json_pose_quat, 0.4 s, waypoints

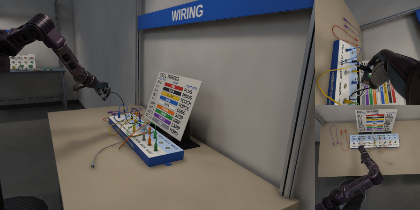R 290 -571 200, 22 -51 -83, 98 14 17, 3, tips 15 28 90, 15 48 91, 6 38 52, -8 36 46, -18 36 43. Base. Camera -717 -1292 481, 89 38 -25, 40 -92 3
{"arm": {"position": [0.290, -0.571, 0.200], "rotation": [0.261, 0.643, 0.710, -0.120], "gripper": 0.003, "thumb": [0.015, 0.028, 0.090], "index": [0.015, 0.048, 0.091], "middle": [0.006, 0.038, 0.052], "ring": [-0.008, 0.036, 0.046], "little": [-0.018, 0.036, 0.043]}, "base": [0.000, 0.000, 0.000]}

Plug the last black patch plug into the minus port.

{"arm": {"position": [0.299, -0.665, 0.181], "rotation": [0.347, 0.566, 0.715, -0.218], "gripper": 0.000, "thumb": [0.016, 0.043, 0.082], "index": [0.018, 0.034, 0.083], "middle": [0.006, 0.038, 0.053], "ring": [-0.009, 0.036, 0.047]}}
